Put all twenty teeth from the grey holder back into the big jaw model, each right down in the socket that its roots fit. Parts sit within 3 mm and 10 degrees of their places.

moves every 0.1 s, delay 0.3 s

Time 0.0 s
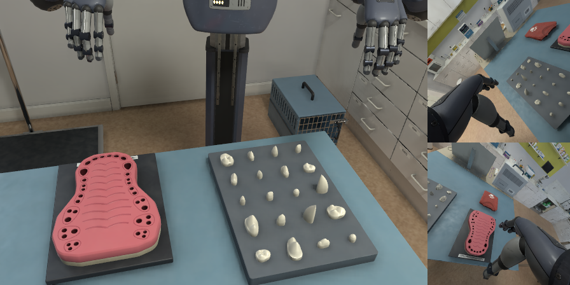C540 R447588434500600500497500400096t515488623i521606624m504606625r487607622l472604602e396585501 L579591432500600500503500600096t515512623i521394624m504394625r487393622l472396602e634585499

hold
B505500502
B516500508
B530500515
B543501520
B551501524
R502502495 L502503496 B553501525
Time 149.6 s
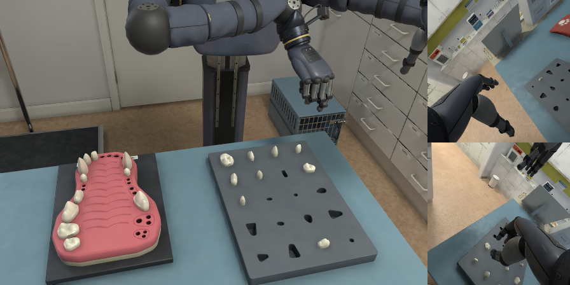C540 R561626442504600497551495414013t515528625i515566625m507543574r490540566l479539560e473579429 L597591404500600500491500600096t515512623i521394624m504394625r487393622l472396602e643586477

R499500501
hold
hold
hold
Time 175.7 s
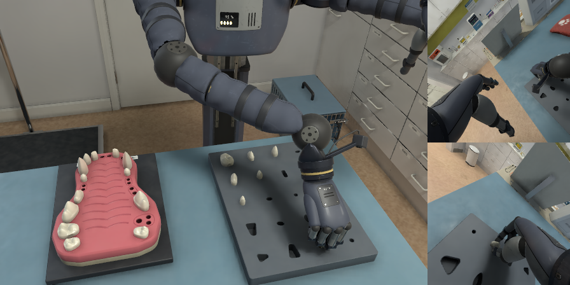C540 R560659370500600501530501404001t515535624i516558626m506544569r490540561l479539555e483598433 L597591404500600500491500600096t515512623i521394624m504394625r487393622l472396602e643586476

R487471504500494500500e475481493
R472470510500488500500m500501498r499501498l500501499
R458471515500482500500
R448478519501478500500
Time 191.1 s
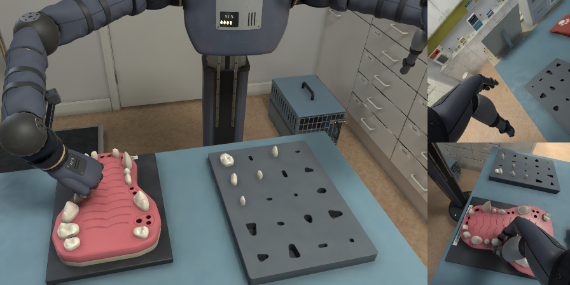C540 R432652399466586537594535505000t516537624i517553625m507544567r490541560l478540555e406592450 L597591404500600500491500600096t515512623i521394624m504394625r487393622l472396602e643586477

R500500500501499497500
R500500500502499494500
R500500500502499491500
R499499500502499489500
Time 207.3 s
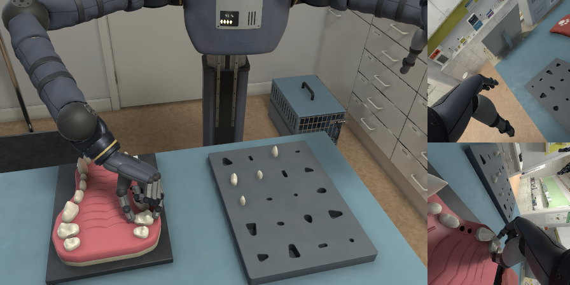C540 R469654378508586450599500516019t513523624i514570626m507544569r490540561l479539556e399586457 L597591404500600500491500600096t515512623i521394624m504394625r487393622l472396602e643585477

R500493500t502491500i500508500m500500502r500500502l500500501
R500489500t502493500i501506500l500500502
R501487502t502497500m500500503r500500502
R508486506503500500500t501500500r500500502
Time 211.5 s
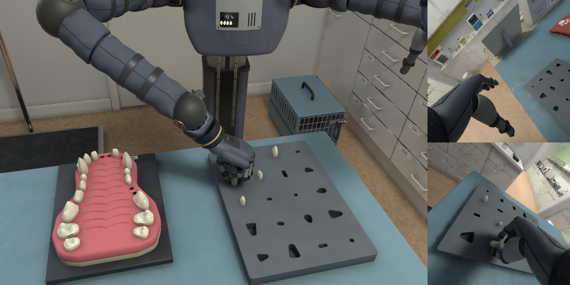C540 R517662415500600500600500503004t515533625i515560626m506543574r490540566l479539559e428574436 L597591404500600500491500600096t515512623i521394624m504394625r487393622l472396602e643586476

Rl501500497
R500499500t501508498i501493498m500500497r500500497
R500497500m500500497r500500497l501501498
R500493500m500500497l500500498
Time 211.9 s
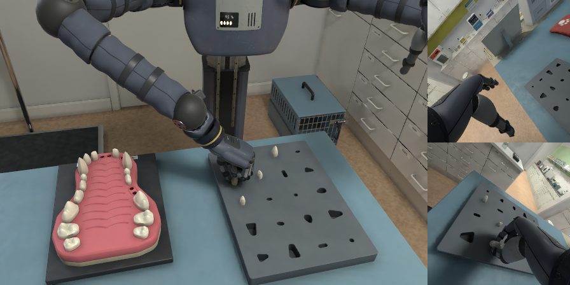C540 R517662415500600500600500503003t515534624i516559625m506544572r490540563l479539557e428574436 L597591404500600500491500600096t515512623i521394624m504394625r487393622l472396602e643586476

R500489500m500500497r500500497l500500498
R500484500m500500497l500500498
R499480500500499500500
R495474499500498500500i501492498m500500497r500501498l500501499
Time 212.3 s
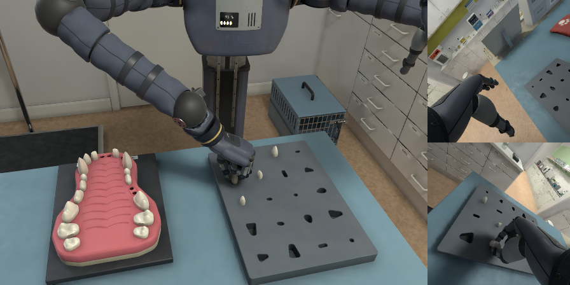C540 R517659415500600500600500503003t515534624i516559625m506544568r490540560l479540555e428573436 L597591404500600500491500600096t515512623i521394624m504394625r487393622l472396602e643586476

R487469497500496500500e485488510
R470468492500492500500e476494515
R455470487500488500500m500501500r499501499l500501499e470504518
R445479485501485500500e470509519
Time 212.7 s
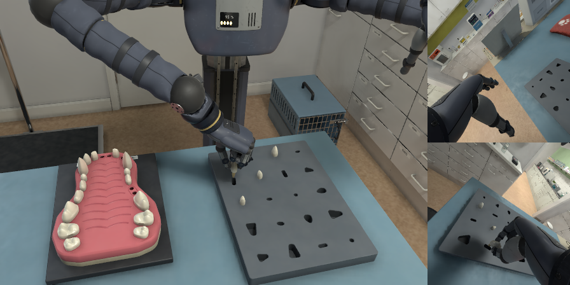C540 R514648414500600500600500507003t515534624i516559626m507544565r490541558l479540553e423569439 L597591404500600500491500600096t515512623i521394624m504394625r487393622l472396602e643586476

R440488484501484500500e477509516
R439496483501483501500
R441500483500483501500
R446502485500485501500e493507505
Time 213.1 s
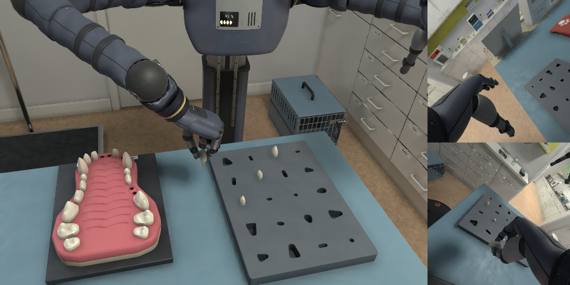C540 R495638409500600500597500524003t515534624i516559626m507545565r490542557l478541552e413570445 L596591404500600500491500600096t515512623i521394624m504394625r487393622l472396602e643586477

R453503487501487501500e499504500
R462505490501489501500e501503499
R472506493500492501500
R485508495500496501500
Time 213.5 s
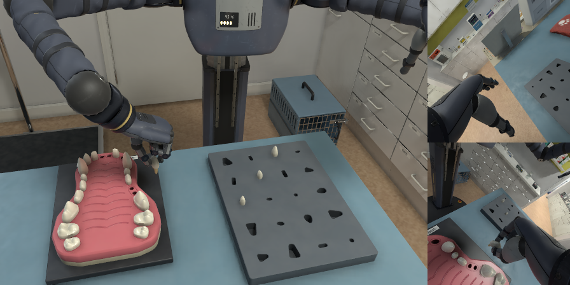C540 R468638401500600500588500548003t515534624i516559626m507545565r490542557l478541552e407575450 L596591404500600500491500600096t515512623i521394624m504394625r487393622l472396602e643586476

R495508498
R499506500
hold
R500501500500499500500
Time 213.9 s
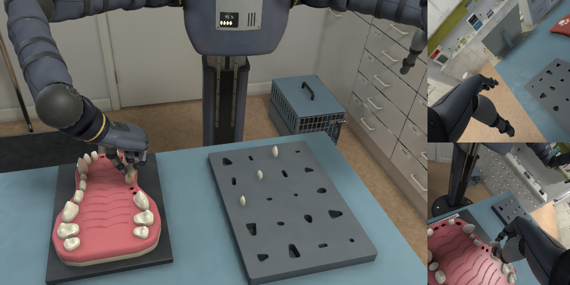C540 R460641398500600500584500555003t515534624i516559626m507545565r490542557l478541552e407576449 L597591404500600500491500600096t515512623i521394624m504394625r487393622l472396602e643586476

hold
hold
R500505500
R500510500
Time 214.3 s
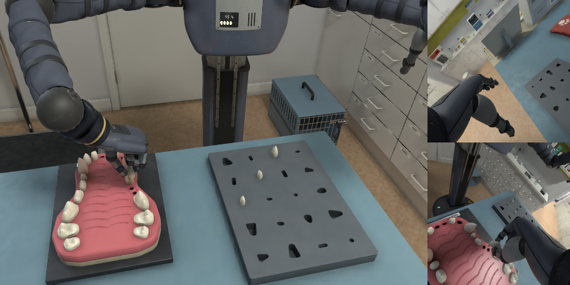C540 R460642398500600500583500555003t515534624i516559626m507545565r490542557l478541552e407577449 L597591404500600500491500600096t515512623i521394624m504394625r487393622l472396602e643586476

R500515500
R500518499
R500518500
R500515500
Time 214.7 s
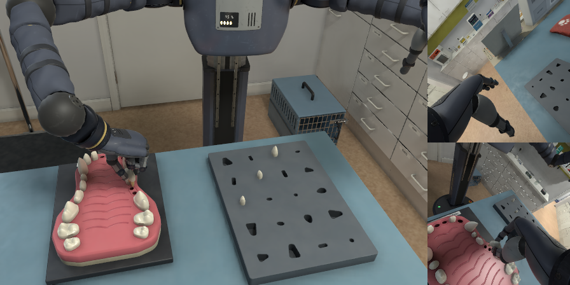C540 R460646398500600500583500555003t515534624i516559626m507545565r490542557l478541552e408579448 L597591404500600500491500600096t515512623i521394624m504394625r487393622l472396602e643586476

R500512500
R500509500
R500506500e501501498
R500504500e501499499
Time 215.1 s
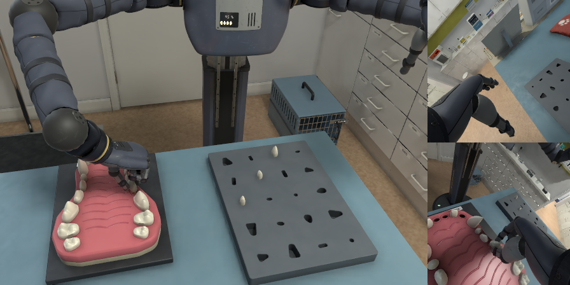C540 R460652398500600501583500555003t515534624i516559626m507545565r490542557l478541552e408582448 L597591404500600500491500600096t515512623i521394624m504394625r487393622l472396602e643586476

Re500500499
hold
hold
hold
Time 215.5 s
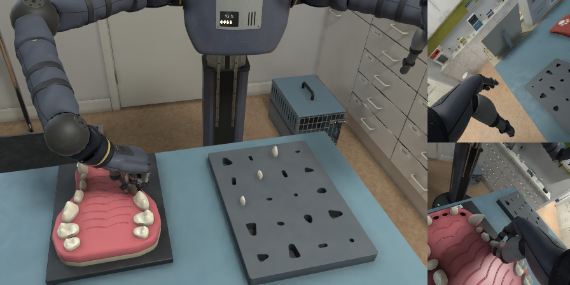C540 R460654398500600500583500555003t515534624i516559626m507545565r490542557l478541552e409582447 L597591404500600500491500600096t515512623i521394624m504394625r487393622l472396602e643586477

Rt500504499i500496499
R499501500t500499500i500499500
R499500500t500499500i500502500
R500498500t500498500i500503500
R500495500t500497500i499504500
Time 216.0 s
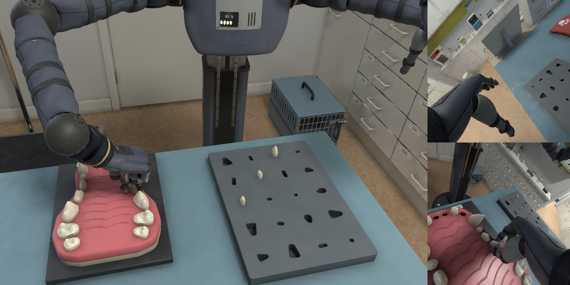C540 R460654398500600500583500555003t515534624i516559626m507545565r490542557l478541552e409582447 L597591404500600500491500600096t515512623i521394624m504394625r487393622l472396602e643586477

R500491500t500494500i499507500m500500502r500500502l500500502
R500488501m500499505l500499504
R502486501i500503500m500500504r500499506
R511486503m500499506r500500504l501498503e502491498
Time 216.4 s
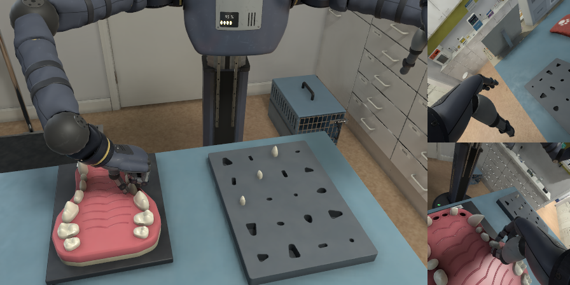C540 R460653398500600500583500555008t515531625i515562626m507545565r490542557l478541552e409582448 L597591404500600500491500600096t515512623i521394624m504394625r487393622l472396602e643586476

R523487506m500499504r500500503l501499503e504490497
R539490510500501500500m500499504r500500502l501499503e507492495
R551493514500502500500r500500502e512496490
R557496516500502500500e516495488
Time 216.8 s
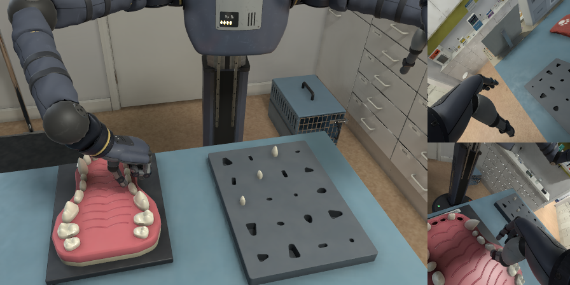C540 R463647399500600500583500555015t515526625i515568626m507544571r490541563l478540557e409578447 L596591404500600500491500600096t515512623i521394624m504394625r487393622l472396602e643585477

R560498516500502499500r500499501l500500501e521495485
R560500516500502499500r500499501e524497484
R560500516500502500500e528497483
R559502516500502500500e533497482
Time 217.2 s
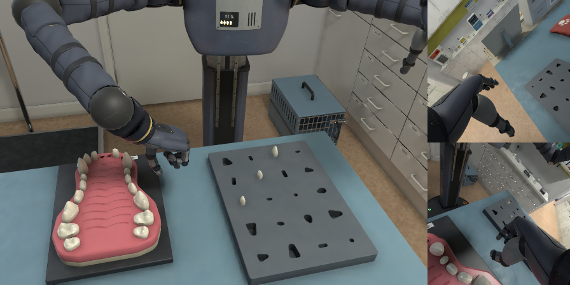C540 R483644405499600500584500554014t515526625i515567626m507543574r490541565l479539559e414576444 L597591404500600500491500600096t515512623i521394624m504394625r487393622l472396602e643586476

R557505516500502499500e535499483
R551507514500502499500e533500486
R543509512
R532511509
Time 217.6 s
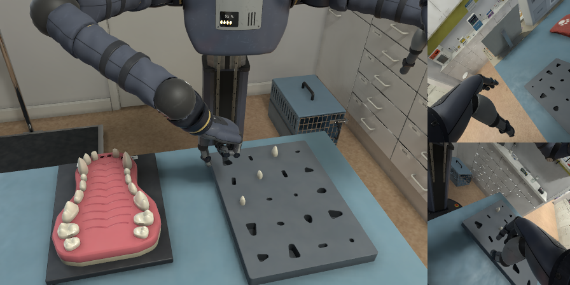C540 R513645413499600500586500551014t515526625i515567626m507543574r490540566l478539560e431575435 L597591404500600500491500600096t515512623i521394624m504394625r487393622l472396602e643585477

R522513506500501500500
R512512503
R504509501
R500505500499500499500
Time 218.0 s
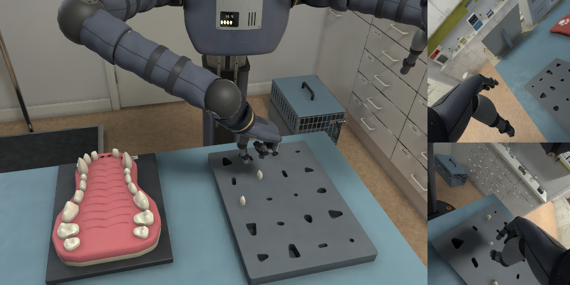C540 R530649418499600501587500549014t515526625i515567626m507543574r490540566l478539560e442577431 L597591404500600500491500600096t515512623i521394624m504394625r487393622l472396602e643585477

hold
hold
hold
R500504500t500501500i500498500
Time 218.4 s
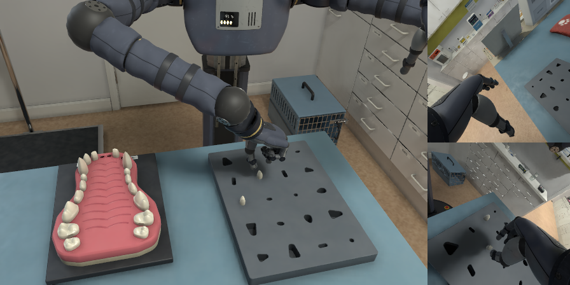C540 R532653419500600500587500549014t515526625i515567626m507543574r490540566l478539560e443579430 L597591404500600500491500600096t515512623i521394624m504394625r487393622l472396602e643585477

R500509500t500506499i500494499m499500499l501500499
R500513500t500503500i500498500m499501500l501500500e504503499
R501516500t500501500e504506499
R501515500i500501500e503509499
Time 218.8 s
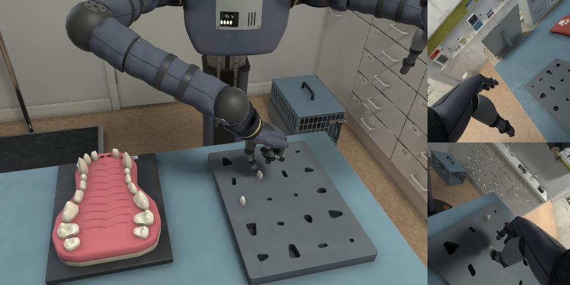C540 R532653419500600500587500549014t515526625i515567626m507543574r490540566l478539560e443579430 L597591404500600500491500600096t515512623i521394624m504394625r487393622l472396602e643585477

R500512500m500500501
R499507499
R499504500
hold
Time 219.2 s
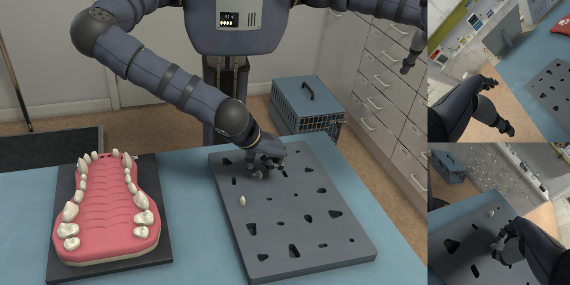C540 R532660419500600500587500549011t515529624i515565626m506544574r490540566l479539560e445582430 L597591404500600500491500600096t515512623i521394624m504394625r487393622l472396602e643586476

hold
hold
R500500501t500505500i500496500
R501500501500501500500
Rt500505500i500495500
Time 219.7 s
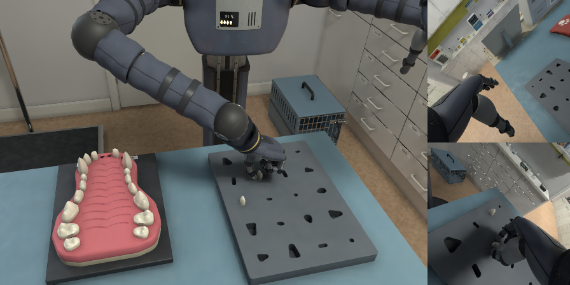C540 R532662419500600500587500549011t515529624i515565625m506544574r490540566l479539560e445583430 L597591404500600500491500600096t515512623i521394624m504394625r487393622l472396602e643586477

Rt500505500i500495500
Ri501495500
Rt500501500i501494500
Rt500504499i501496499m500500499
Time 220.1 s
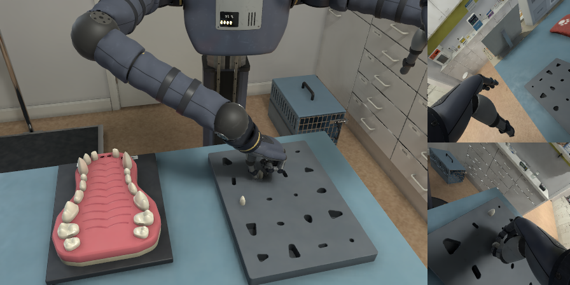C540 R532662419500600500588500548003t515534624i515561626m506544574r490540566l479539560e445583430 L597591404500600500491500600096t515512623i521394624m504394625r487393622l472396602e643586477

Rt501508497i501492497m500500497r500500498l500500498
R499499500t501509497i501493497r500500497
R499497500t501510497i501492497m500500497r500500497l501500497
R500493500t501509498m500500497r500500497
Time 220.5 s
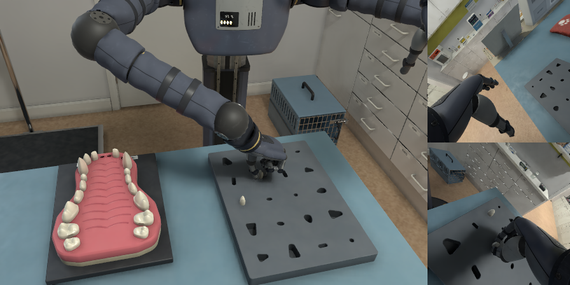C540 R532662419500600500588500548001t515535625i516558626m506544574r490540566l479539560e445583430 L597591404500600500491500600096t515512623i521394624m504394625r487393622l472396602e643586477

R500488500m500500497r500500497l501500497
R500484500m500500497r500500497
R499480500500499500500e498486501
R494475501500497500500m500500497r500501498l500501498
